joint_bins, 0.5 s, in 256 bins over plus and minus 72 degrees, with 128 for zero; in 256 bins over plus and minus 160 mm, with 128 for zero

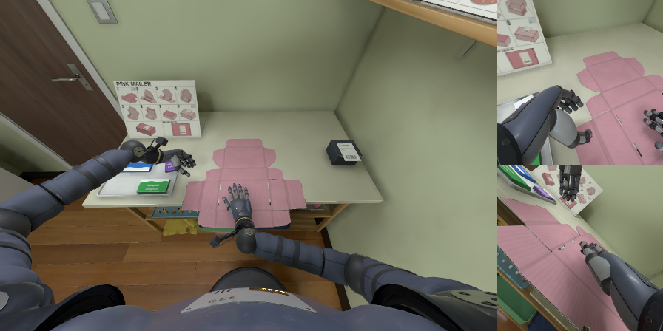R joints 17 16 -75 101 -34 -68 71, 413 48 769, 34 3 -94, 91 24 34, 30, tips 55 104 74, 27 144 96, 4 153 102, -17 145 98, -40 123 85. L joints 47 57 -63 87 90 -44 26, 555 252 877, -23 -54 -81, -97 8 22, 49, tips 15 -15 124, 21 -79 125, 4 -79 125, -12 -80 122, -27 -82 109. Torso joints 745. Base. Head 0 52. Camera 125 1 1450, 62 0 -79, 0 -100 0

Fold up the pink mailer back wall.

125 127 126 115 110 138 143 80 128 128 128 128 128 128 128 128 128 128 128 128 128 128 128 124 107 145 76 179 96 90 132 128 128 128 128 128 128 128 128 128 128 128 128 128 128 128 128 128 128 128 128 128
